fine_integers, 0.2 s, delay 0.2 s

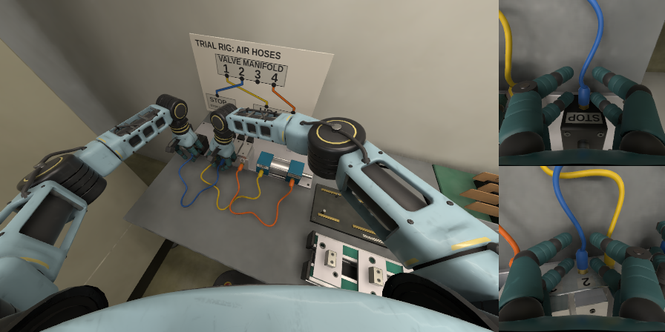R 531 98 51, 0 19 -98, 41 89 18, 20, tips 19 -19 131, 19 17 131, -19 18 131, -19 -18 131. L 577 219 51, -1 1 -100, 37 93 0, 21, tips 19 19 131, 19 -17 131, -19 -19 131, -19 19 131. Base. Head -2 54. Camera 128 -1 585, 58 -2 -81, -3 -100 0
53131,9761,5071,-6529,-30123,-2939,1958,1858,-1877,13119,1857,1701,13088,-1857,1828,13088,-1857,-1826,13090,57689,21909,5108,-5893,-30717,-50,2072,1874,1947,13077,1857,-1744,13079,-1857,-1851,13064,-1857,1925,13086,0,0,0,-330,9431

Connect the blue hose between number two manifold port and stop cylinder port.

52915,9697,6306,-6518,-30133,-2931,2449,1858,-1977,13119,1857,2042,13103,-1857,2033,13133,-1857,-2026,13090,57462,22093,6414,-5902,-30716,-25,2478,1873,2048,13077,1857,-2103,13062,-1857,-1994,13083,-1857,1981,13092,-64,21,17,-323,9430
